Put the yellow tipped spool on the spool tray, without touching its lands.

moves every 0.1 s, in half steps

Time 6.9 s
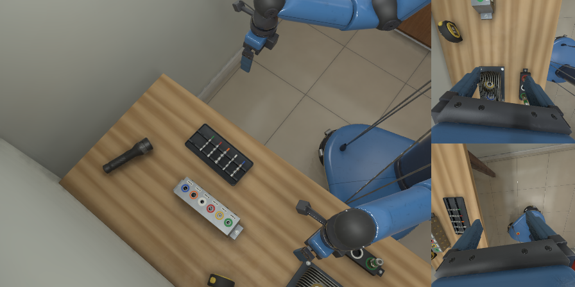C570 R518756409490600498557507582094e600718417 L549756277485599502577510563094e628725303

R500500500500500500460
R499486494500496502460 L500496500
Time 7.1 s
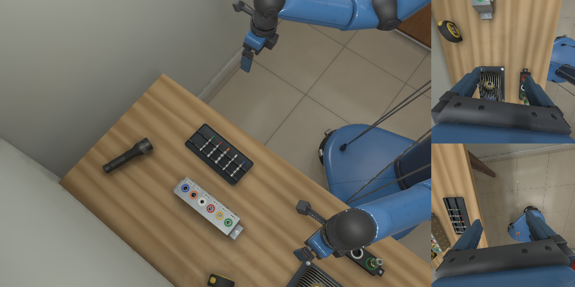C570 R518756409490600498556507582094e600718417 L549756277485599502577510563094e628725303

R498466486501490506460 L498492500498500502500
R497444470502484512500 L496488499499500504500
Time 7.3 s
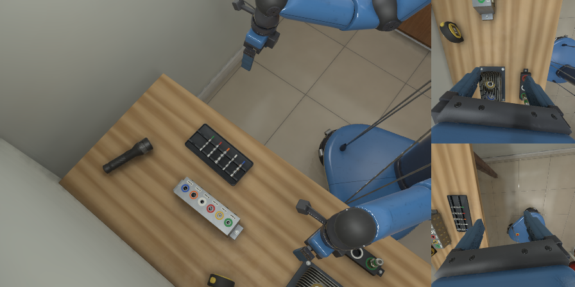C570 R517751407487599498552508585078e600718417 L548755277484599501577512563094e628725303

R493426448503478518460 L495482497499500506500
R490422431501474520460 L493474495497500509500
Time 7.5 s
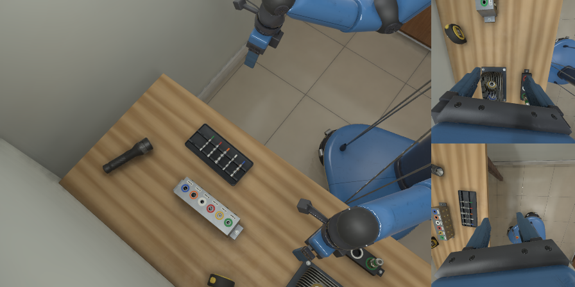C570 R516742400480598498543511590050e600718414 L547753277482598501576514563094e628725303

R489430421501474518469 L491470495495500509500
R487442413503474518500 L489468496496500511500
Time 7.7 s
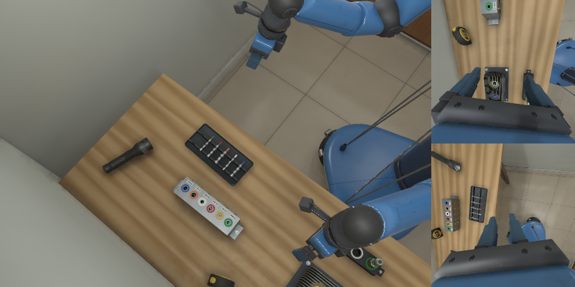C570 R515735391473596497533513594026e599717411 L546749276478598499576518563094e627725303

R484452405503474518500 L487466496496500511500
R483458401501476518500 L487464496496500511500
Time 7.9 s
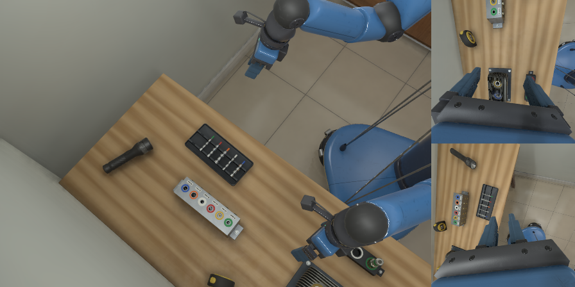C570 R513730380467594495523513597026e598715406 L545745276474596497575522562094e627724303

R485464401501478518500 L487462496496500511500
R485470399501478516500 L489464496496500511500
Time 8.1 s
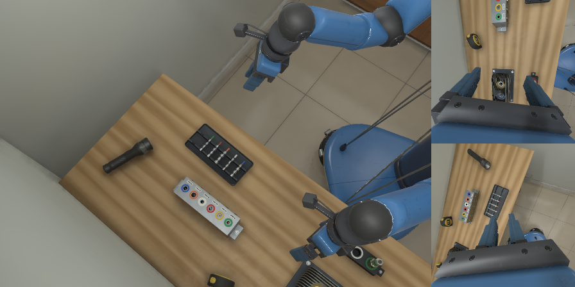C570 R511726369462592492513514598026e597714402 L543741276470595496574526562094e627724303

R484476395503476516500 L489466496498500511500
R484480393503476518500 L489470496498500511500
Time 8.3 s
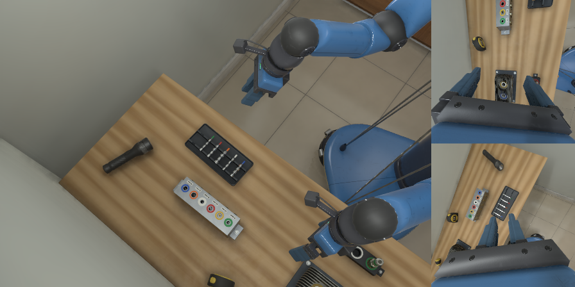C570 R509724357457590490503513599026e596711397 L542738275466594495573530562094e626724303

R484484395501478518500 L491476495497500509500
R482486396501478516500 L493482497497500507500
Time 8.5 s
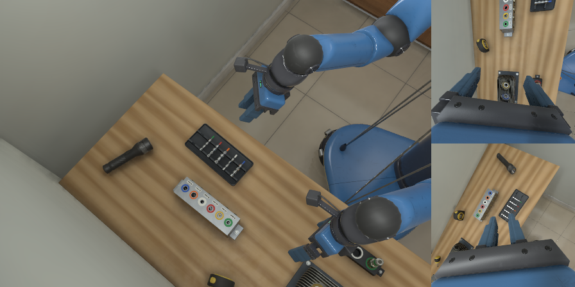C570 R507722346452587487494512599026e595709392 L541735275463593494572533561094e626724302

R480488394501476516500 L496486499
R480492396501476518500 L498492500
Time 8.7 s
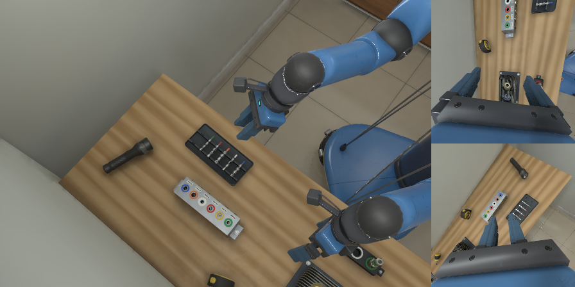C570 R504721334448584483485510598026e594706387 L541734275462592494572534561094e626724302

R480496396501474520500 L500496500500500502500
R478500394502472522500
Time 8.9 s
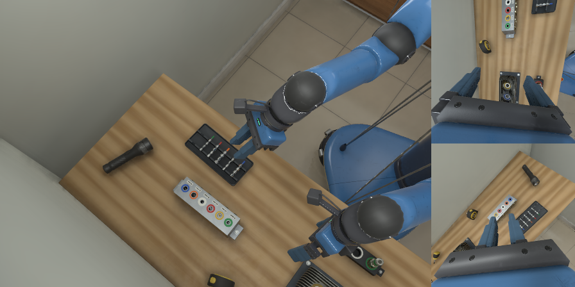C570 R502721322444580478474508596026e594703382 L541734275461592494571534561094e626724302

R478502394502470522500
R480504408502470522500
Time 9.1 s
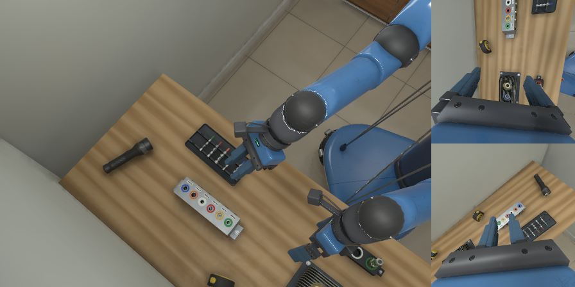C570 R499721310440576473462504593026e593699377 L541734275461592494571534561094e626724302

R482506432501474520500
R487504462500484512500 L500500502
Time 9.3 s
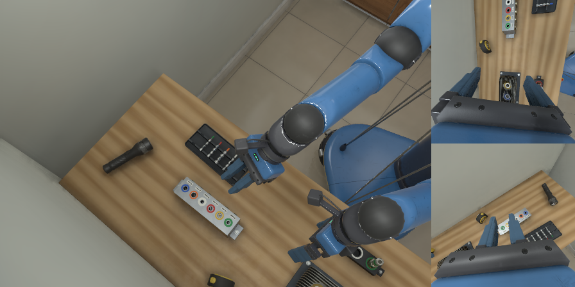C570 R497722304438572468454500589026e592697375 L541734274461592494571534561094e626724302

R494500487499492506500
hold
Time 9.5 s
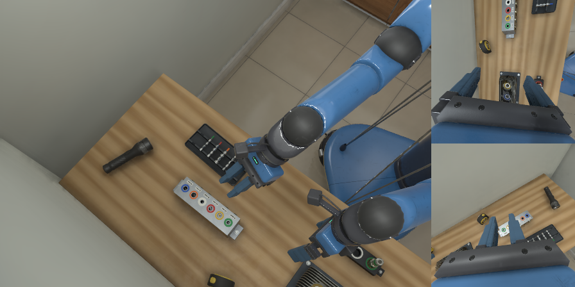C570 R497722303438571467453499588026e592696374 L541734275461592494571534561094e626724302

hold
hold
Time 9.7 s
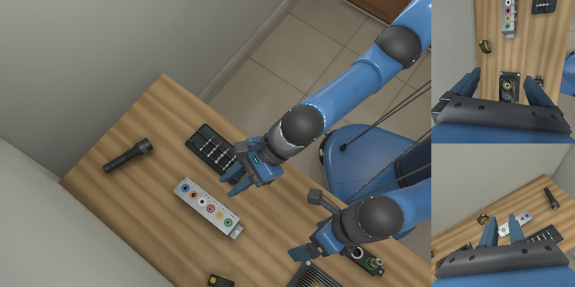C570 R497722303438571467453500588026e592696374 L541734275461592494571534561094e626724302

hold
R500502500
R500506500e500506500 L500506500e500506500
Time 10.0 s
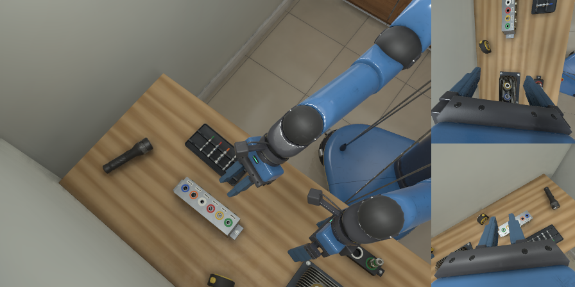C570 R497722303438571467453500588026e592697375 L541734275461592494571534561094e626724302

R500516500e500516500 L500516500e500516500
R500526500e500528500 L500526500e498528500
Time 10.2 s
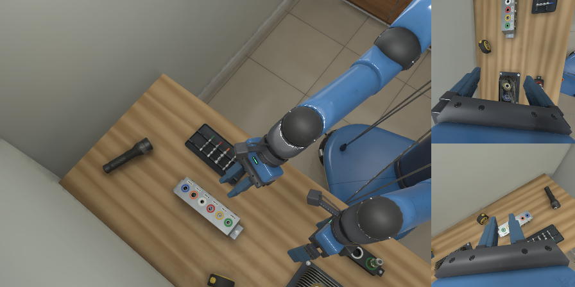C570 R497724303438571467453500588026e592698375 L541736275461592494571534561094e626726302

R500534500e500538500 L500534500e498536500
R500542500e500542502 L500544500e500542502
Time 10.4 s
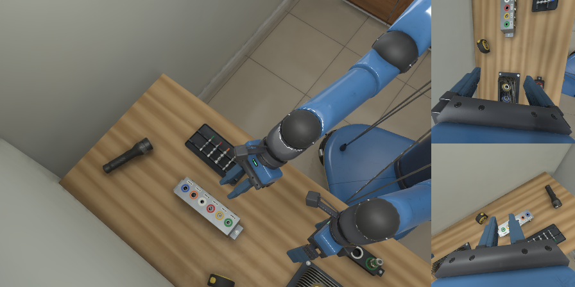C570 R497728303438571467453500588026e592702374 L541740275461592494571534561094e626730302

R500552500e502544502 L500552500e505544503
R500550500e502544502 L502550500e504542501
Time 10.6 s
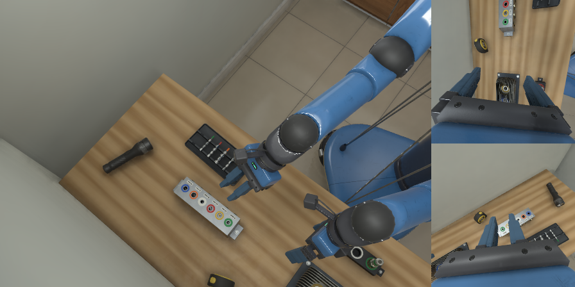C570 R497734303438571467453500588026e592707375 L541745275461592494571534561094e626734302

R502546502e500542502 L502546502e502542502
R502538502e500540500 L500538502e498540500
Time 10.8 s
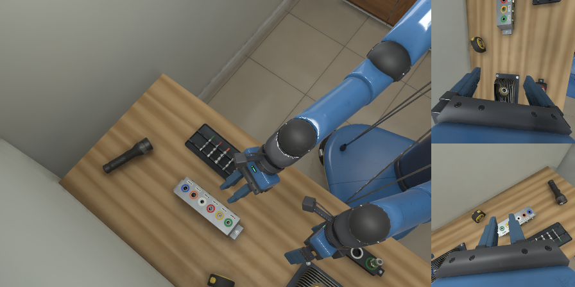C570 R497739303438571467453500588026e592712375 L541751275461592494571534561094e627739303

R500536500e500540500 L500536500e498540500
R500538500e500540500 L500538500e498540500
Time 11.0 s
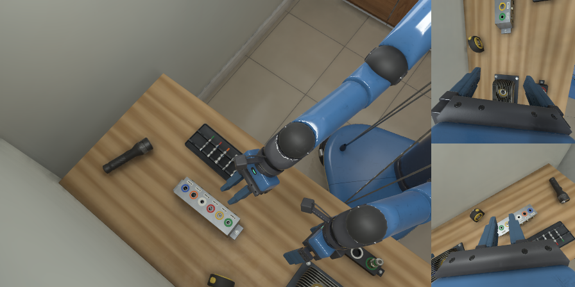C570 R497743303438571467453500588026e592716375 L541755275461592494571534561094e627744303

R500538500e500540500 L500538500e498540500
R500540500e500540500 L500540500e498540500
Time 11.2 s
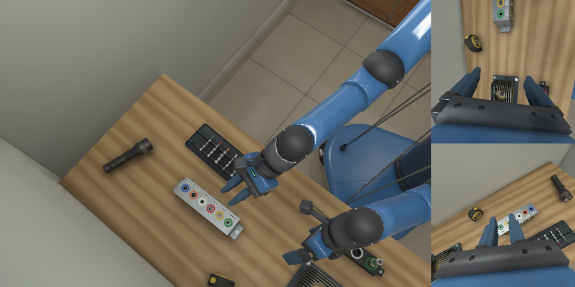C570 R497748303438571467453500588026e592721375 L541760275461592494571534561094e627748303

R500540500e500540500 L500540500e500540500
R500538500e500540500 L502538500e500540500
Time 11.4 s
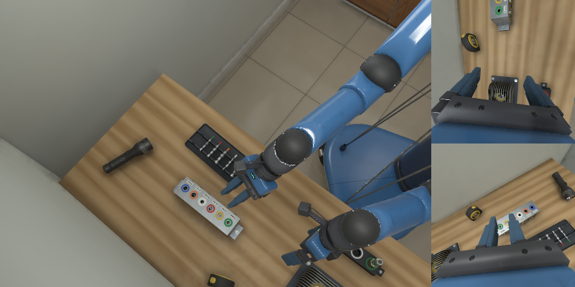C570 R497752303438571467453500588026e592725375 L541764275461592494571534561094e627753303

R500538500e500540500 L502538500e498540500
R502540500e500542500 L500542500e500540500
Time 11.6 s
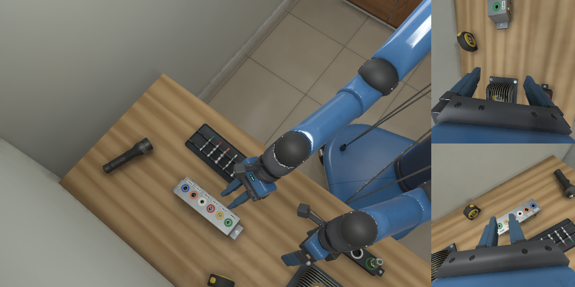C570 R497757303438571467453500588026e592730375 L541768275461592494571534561094e627757303

R502540500e500542500 L500542500e500540500
R500540500e500540500 L500540502e500540500
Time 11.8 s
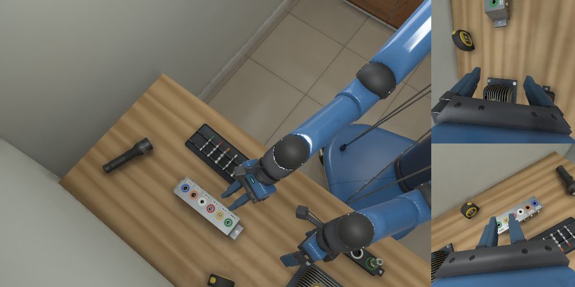C570 R497761303438571467453500588026e592735375 L541773275461592494571534561094e627762303

R500538500e500540500 L500538502e498540500
R500540502e500542500 L500538500e498540500
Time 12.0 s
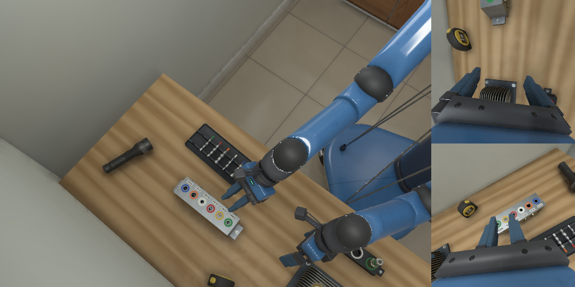C570 R497766303438571467453500588026e592739375 L541778275461592494571534561094e627766303

R500538500e500542500 L500538500e498540500
R500534500e500540500 L502534500e496540499
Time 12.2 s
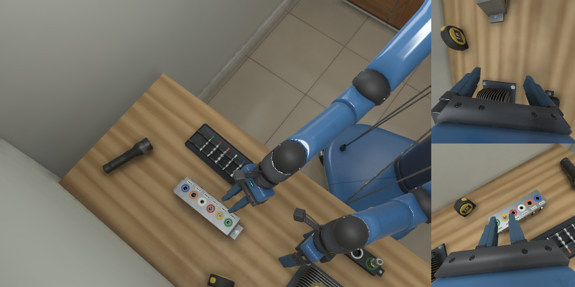C570 R497770303438571467453500588026e592744375 L541782275461592494571534561094e626771303

R500526500e498538498 L502526500e493538497
R500518500e500524500 L500516500e496524499
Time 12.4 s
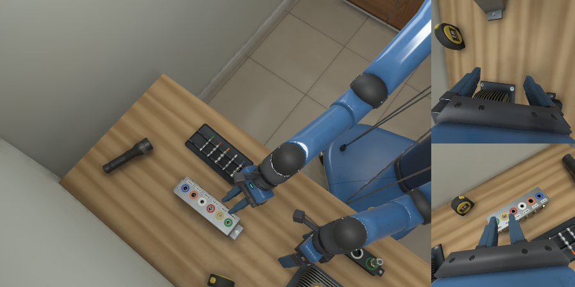C570 R497774303438571467453500588026e592748375 L541785275461592494571534561094e626775302

hold
hold
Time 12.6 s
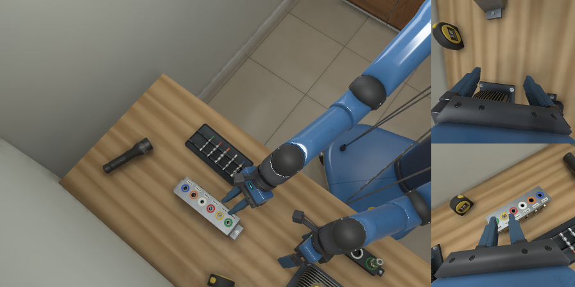C570 R497774303438571467453500588026e592749374 L541786275461592494571534561094e626776302

R502500502
hold
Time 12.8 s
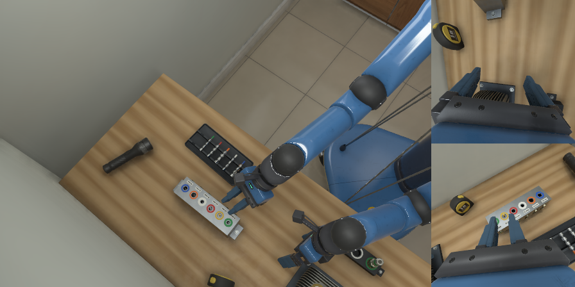C570 R497774303438571467453500588026e592749375 L541786275461592494571534561094e626776302

L500502500
R500502498
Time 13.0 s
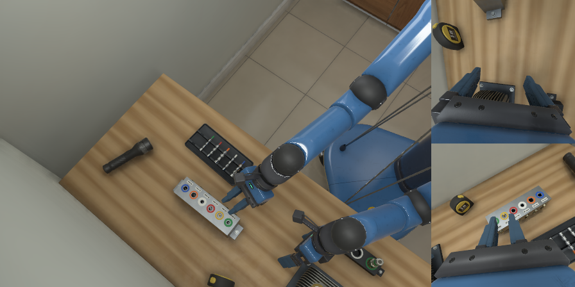C570 R497774303438571467453500588026e592749375 L541786275461592494571534561094e626776302

R493512495
R485520492
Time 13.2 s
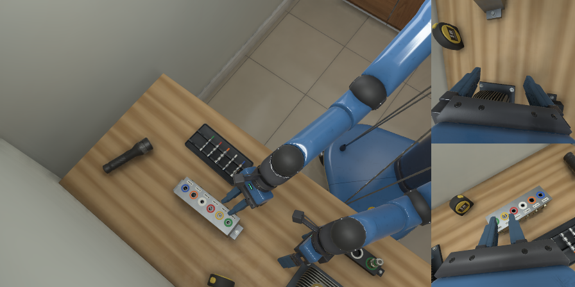C570 R496776303438571467453500588026e592748374 L541786275461592494571534561094e626776302

R480528491
R478530490
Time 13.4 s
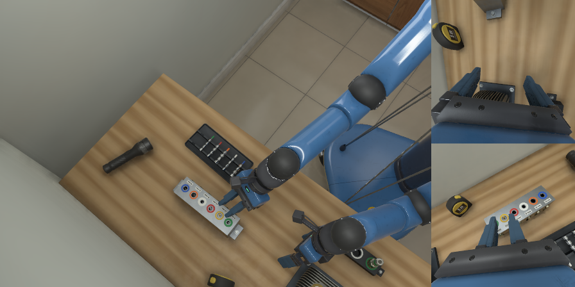C570 R494779302438571467453500588026e590746373 L541786275461592494571534561094e626776302

R478532488
R478528488498500500500
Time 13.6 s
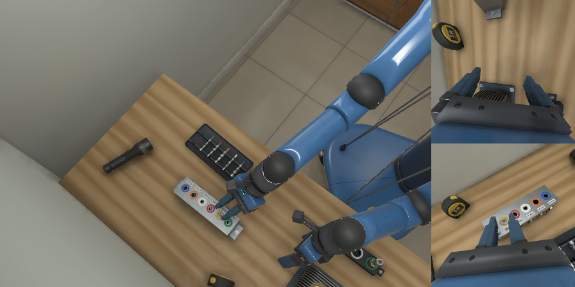C570 R491782300438571467453500588026e588743372 L541786275461592494571534561094e626776302

R485520492
R493512497
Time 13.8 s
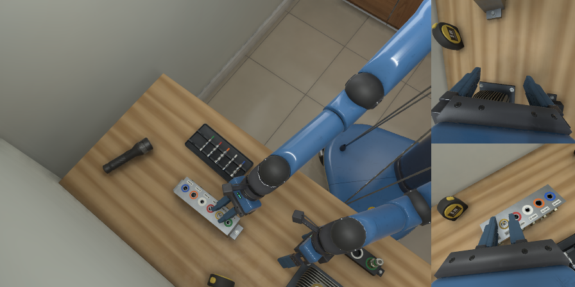C570 R489785299438571466453500588026e587740371 L541786275461592494571534561094e626776302

R498504498
hold
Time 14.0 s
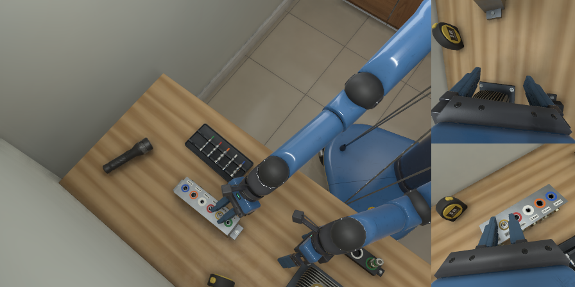C570 R489786299438571466453500588026e586739371 L541786275461592494571534561094e626776302

hold
hold
R500500500500500500474
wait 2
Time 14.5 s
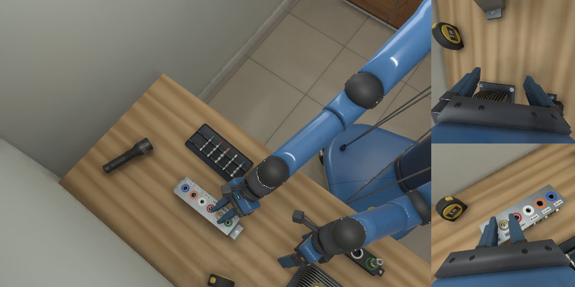C570 R489786299438571466453500588026e586739371 L541786275461592494571534561094e626776302

hold
hold
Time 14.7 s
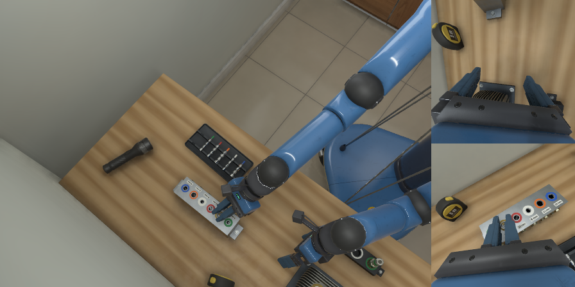C570 R489786299438571466453500588006e586739371 L541786275461592494571534561094e626776302

hold
hold
hold
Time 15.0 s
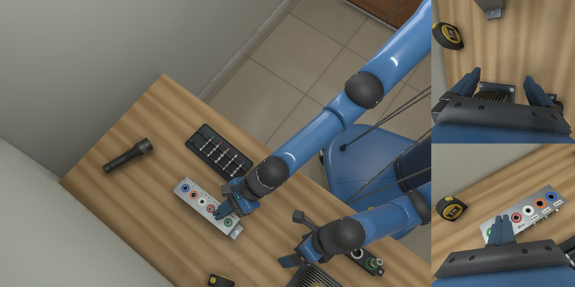C570 R489786299438571466453500588003e586739371 L541786275461592494571534561094e626776302

R500492500
R500482500
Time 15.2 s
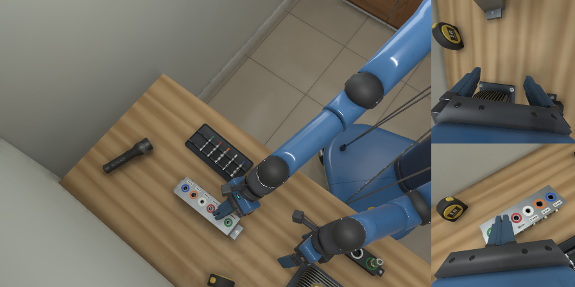C570 R489785299438571466453500588003e586739371 L541786275461592494571534561094e626776302

R500466500
R500452500
